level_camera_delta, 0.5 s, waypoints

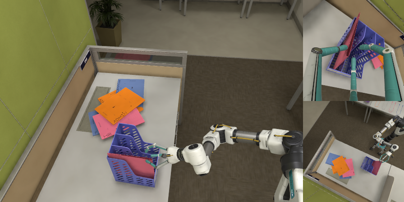R -60 1094 599, -76 58 29, 27 -12 95, 40, tips 0 -26 199, 23 13 199, -23 14 200. Base. Camera 1452, -3 74 67, 100 4 0

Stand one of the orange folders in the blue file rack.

R544476496500500500501t500500500i500500500m500500500 B500500500
